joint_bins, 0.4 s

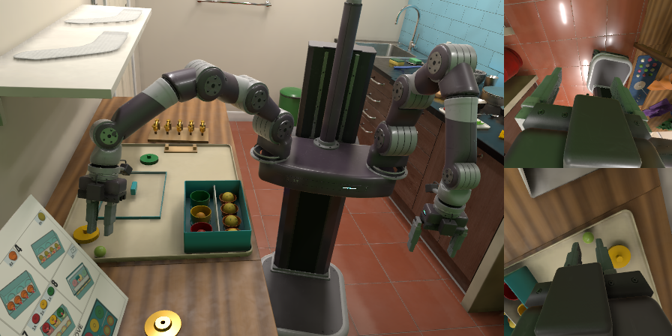R joints 44 45 11 61 19 49 -55, 516 -551 75, 36 0 -93, 1 -100 1, 30. L joints 16 8 26 117 0 29 -16, 351 271 26, 0 0 -100, 0 -100 0, 94. Torso joints 596. Base. Camera 1191 -152 681, -86 -7 -50, -13 99 8

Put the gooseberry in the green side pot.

124 143 131 120 130 118 128 89 128 128 128 128 128 128 128 255 128 128 128 128
